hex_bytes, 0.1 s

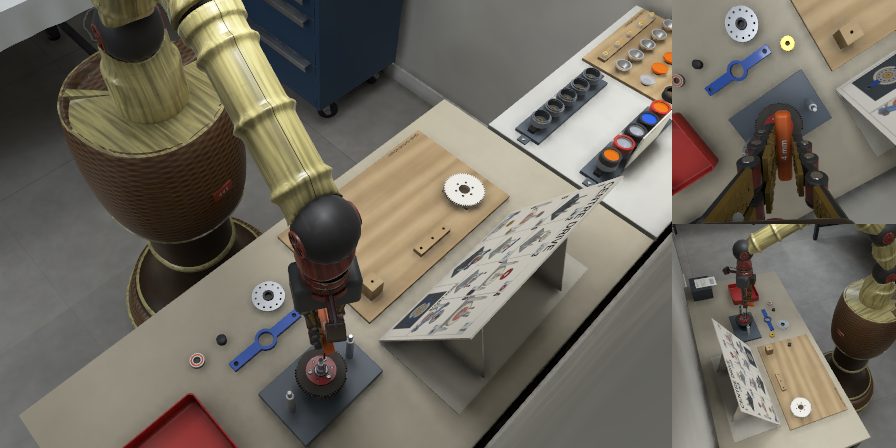R -6 844 377, 0 100 -1, 98 1 22, 14. Base. Camera 1039, 1 83 56, 100 -1 0

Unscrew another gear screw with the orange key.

7FE7FD7D78088058B1FFF800800800
